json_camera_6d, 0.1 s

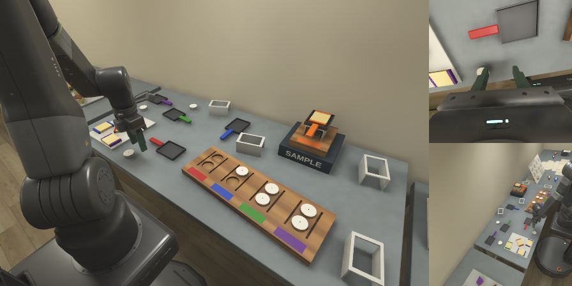R -262 3 728, 6 78 62, 73 39 -57, 54. Base. Camera 512, -5 -78 -62
{"arm": {"position": [-0.262, 0.003, 0.728], "rotation": [0.685, -0.485, 0.543, 0.726, 0.390, -0.567], "gripper": 0.054}, "base": [0.000, 0.000, 0.000]}

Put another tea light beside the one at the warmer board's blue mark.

{"arm": {"position": [-0.299, -0.002, 0.741], "rotation": [0.685, -0.481, 0.547, 0.727, 0.397, -0.561], "gripper": 0.054}, "base": [0.000, 0.000, 0.000]}
